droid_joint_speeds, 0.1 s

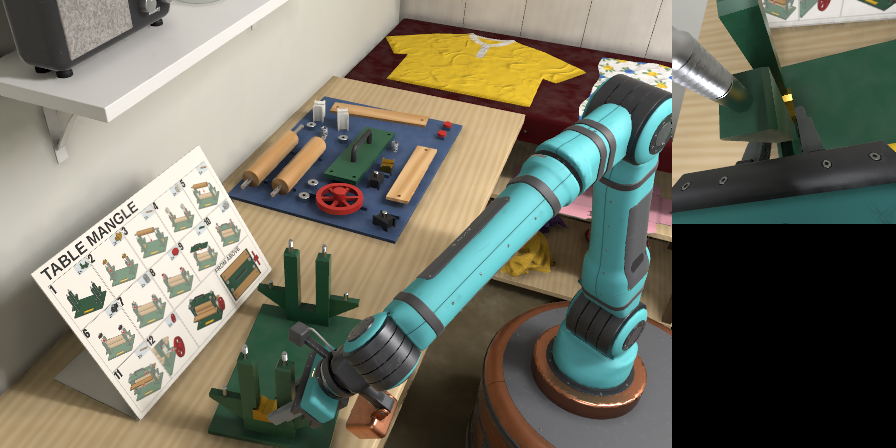R joints -58 14 100 -46 47 -102, 584 618 75, 67 8 -74, 12 -99 0, 29. Base. Camera 299 1205 934, 25 -75 -61, -94 -33 1

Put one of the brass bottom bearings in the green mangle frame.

[0.00, 0.00, 0.00, 0.00, 0.00, 0.00, 0.75, 0.000, 0.000, 0.00]
